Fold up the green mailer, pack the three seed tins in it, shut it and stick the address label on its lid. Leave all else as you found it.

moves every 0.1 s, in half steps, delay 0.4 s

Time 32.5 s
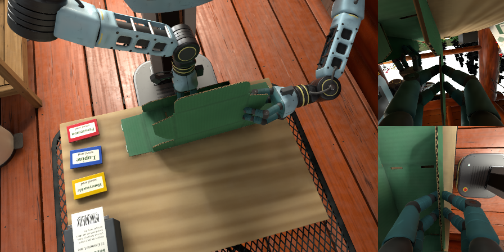C566 R501693359501600492475508597000t519495631i519507629m481508630r481496630e435600353 L542676340404507474524478405000t518506630i519494631m481497629r481510630e615643421

L497532515
L498528513
L501526506
hold
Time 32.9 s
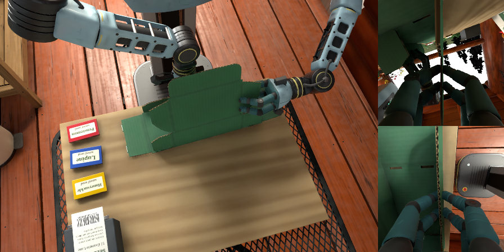C566 R501693359501600493476507597000t519495631i519507629m481508630r481496630e435601353 L541678346403506475522466409000t518507630i519495631m481496629r481508630e616644426

hold
L503514496
hold
hold
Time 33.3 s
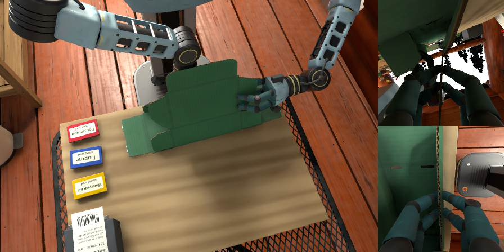C566 R502693358501600493476507597000t519495631i519507629m481508630r481496630e435601353 L540680349403506475522465409000t518508630i519496631m481495630r481507630e616645428

hold
hold
R499500498
Rt500525484i500464472m500463470r500535472
hold
R499500498
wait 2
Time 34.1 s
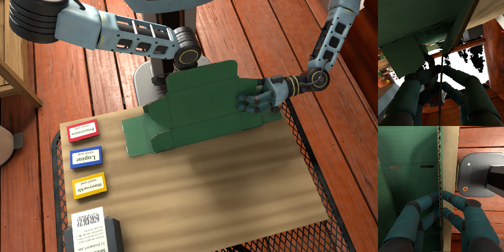C566 R502693358501600493476507597000t519495631i519507629m481508630r481496630e435601353 L540681349403506475521466409000t518507630i519495631m481495630r481507630e616645428

R498500501 L505504484509498500500t500486493i500522487m500520488r500480488e499494485
R499502503497502499500 L508496473514498501500t500501500i500501500m500501500r500501500
R497502506492500498500 L512488459522498504500t500502500i500498500m500498500r500502500
R496502509489500497500 L512488450531498506500t500504500i500496500m500497500r500504500
R494502514486500496500 L513486443541500510500t501509500i500485500m500490500r500511501
R493502517484500495500 L514486441550500512500t501524500i500474500m500476500r500526500
R493502517482500496500 L514490438559500514500t501532501i500466500m500467501r500541498
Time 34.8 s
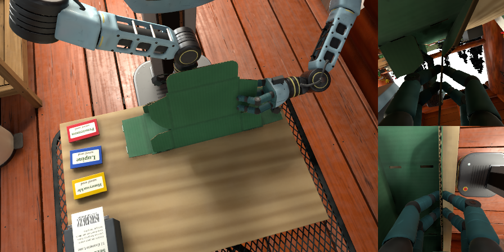C566 R502693358501600493476507597000t519495631i519507630m481508630r481496630e435601353 L540680348403506475522468408000t517509630i519495631m481493630r481507630e616644427

R493504517484500495500e521480509 L514496438565498515500t500536500i500462499m500462500r500548495
R495504516484500495500e521482509 L511502440565498515500t500534499i500462499m500463500r500538498
R494504514486500496500 L511508444560498515500t500522499m500473499r500520500
R495504512489500497500 L508512455552500513500r500507502
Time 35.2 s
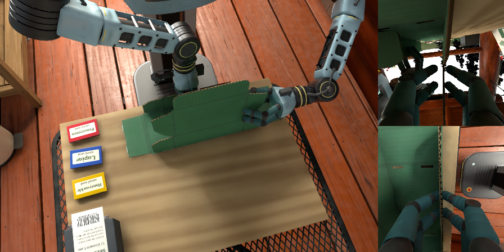C566 R502693359503599485477515596000t519495631i519507630m481508630r481496630e436599354 L543678339403507476523489403023t518521631i519482631m481483631r481519631e614643420

R496504509492500498500 L508512464541500510500
L507508478526500506500r500499501
L506504490514498501500
L506502499507498501500
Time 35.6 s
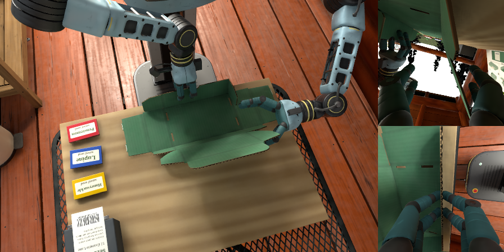C566 R501693361506597475477526594000t519495631i519508630m481508630r481496630e439595356 L545678328402506479522527406108t518563631i519439632m481440632r481566629e609644410

L507500501
L507500501503500501500
L507500501
L505500502503500501500
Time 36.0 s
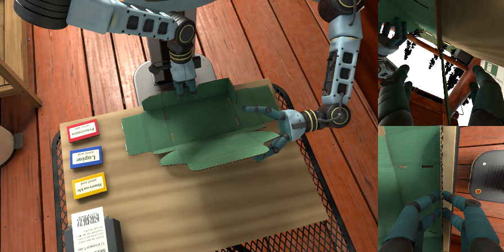C566 R501693362507596471477530593000t519495631i519508630m481508630r481496630e441594356 L547680324402506480520546413112t518566631i519434631m481434631r481566631e606645404

L506500503
hold
hold
hold
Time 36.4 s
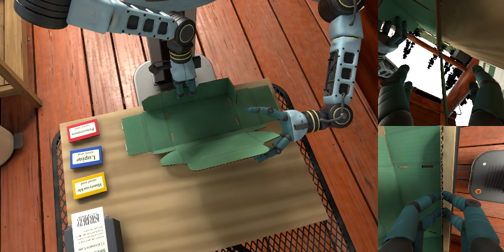C566 R501693362507595471477530593000t519495631i519508630m481508630r481496630e441594356 L548680323402506480521547414112t518566631i519434631m481434631r481566631e605645404

hold
L501502506523494501500
L505504513547488502500
L508504519564482502500
